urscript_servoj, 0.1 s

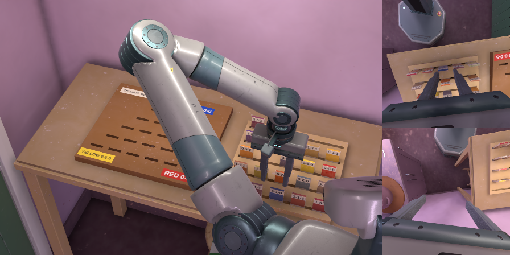R joints 103 11 -85 70 -81 102 -120, 681 -21 241, 0 0 -100, 0 100 0, 128. L joints -29 124 23 142 100 -62 81, 379 339 114, 0 1 -100, -29 96 1, 46. Torso joints 635. Base. Camera -500 -86 1316, 54 43 -72, 59 -81 -3
servoj([1.7975, 0.1957, -1.4773, 1.2179, -1.4085, 1.7751, -2.0920]) # right
rq_move(0) # right
servoj([-0.5092, 2.1561, 0.3995, 2.4823, 1.7459, -1.0781, 1.4224]) # left
rq_move(163) # left
set_torso([0.635])
set_base([0.000, 0.000, 0.0000])

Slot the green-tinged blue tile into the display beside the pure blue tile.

servoj([1.7979, 0.1948, -1.4771, 1.2183, -1.4082, 1.7751, -2.0907]) # right
servoj([-0.5537, 2.1813, 0.4162, 2.5002, 1.7225, -1.0362, 1.4708]) # left
set_base([0.000, 0.000, 0.0001])
